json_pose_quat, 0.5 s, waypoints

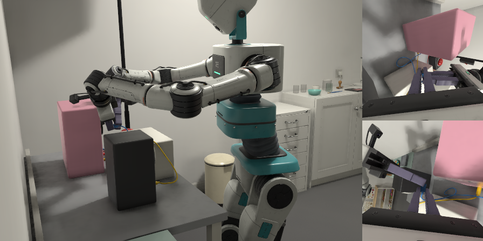R 534 18 211, -5 76 -65, 23 -63 -75, 16. L 563 39 213, -4 -71 -70, 24 -69 68, 8. Base. Camera 444 1314 520, -11 -97 -23, -99 12 -3
{"right": {"position": [0.534, 0.018, 0.211], "rotation": [0.417, -0.901, -0.114, -0.027], "gripper": 0.016}, "left": {"position": [0.563, 0.039, 0.213], "rotation": [0.379, 0.917, 0.105, -0.068], "gripper": 0.008}, "base": [0.000, 0.000, 0.000]}

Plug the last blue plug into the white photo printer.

{"right": {"position": [0.534, 0.018, 0.212], "rotation": [0.417, -0.901, -0.114, -0.028], "gripper": 0.000}, "left": {"position": [0.563, 0.049, 0.223], "gripper": 0.026}}
